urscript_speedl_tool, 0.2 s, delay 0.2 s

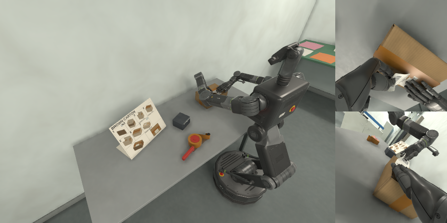R 501 1021 1348, -31 93 -19, -79 -37 -48, 30, tips 55 104 74, 27 144 96, 5 154 101, -18 145 97, -41 125 83. L 346 933 1279, 89 44 14, 40 -88 25, 0, tips 15 -43 124, 21 -53 125, 5 -53 125, -13 -48 121, -27 -52 109. Base. Camera 1876, -5 67 74, 100 8 0

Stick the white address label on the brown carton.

speedl(in_tool([0.000, 0.000, 0.000, 0.00, 0.00, 0.00]), a=5) # right
rq_move(180) # right
set_thumb([0.000, 0.000, 0.000]) # right
set_index([0.000, 0.000, 0.000]) # right
set_middle([0.000, 0.000, 0.000]) # right
set_ring([0.000, 0.000, 0.000]) # right
set_little([0.000, 0.000, 0.000]) # right
speedl(in_tool([-0.001, 0.004, -0.004, 0.00, 0.00, 0.00]), a=5) # left
rq_move(255) # left
set_thumb([0.000, 0.011, 0.000]) # left
set_index([0.000, 0.000, 0.000]) # left
set_middle([0.000, -0.011, 0.000]) # left
set_ring([-0.003, -0.010, 0.001]) # left
set_little([0.000, 0.000, 0.000]) # left
set_base([0.000, 0.000, 0.00])
